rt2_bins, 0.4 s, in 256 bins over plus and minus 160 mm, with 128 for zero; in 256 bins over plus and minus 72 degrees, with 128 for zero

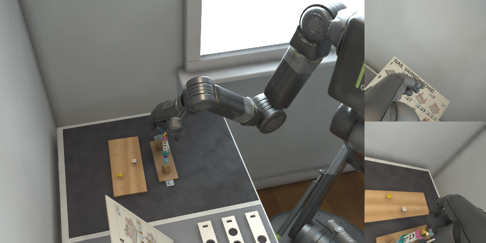R 385 -434 156, 0 0 -100, 31 -95 0, 16, tips 17 25 107, 17 68 108, 6 43 74, -10 40 66, -22 39 59. L 510 105 387, -5 -98 -18, -100 5 1, 96, tips 15 12 123, 21 -106 124, 4 -106 125, -13 -107 122, -28 -104 102. Base. Camera 944 234 1088, -48 -51 -71, -73 69 0

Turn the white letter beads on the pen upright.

0 129 130 129 128 125 80 213 128 128 128 128 128 128 128 128 128 128 128 128 128 128 128 129 128 128 128 128 128 0 128 128 128 128 128 128 128 128 128 128 128 128 128 128 128 128 128 128
